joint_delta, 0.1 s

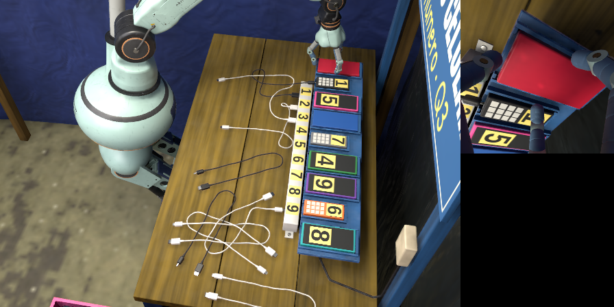R joints -1 36 81 -3 47 21, 591 -2 99, 12 -4 -99, 94 -31 13, 82, tips 0 -49 147, 42 24 147, -42 24 147. Torso joints 243. Base. Camera 81 -1226 1232, 8 61 -78, 99 -15 -1

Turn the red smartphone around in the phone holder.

R500507503499489501501t500501500i499500500m500499500 B500500500
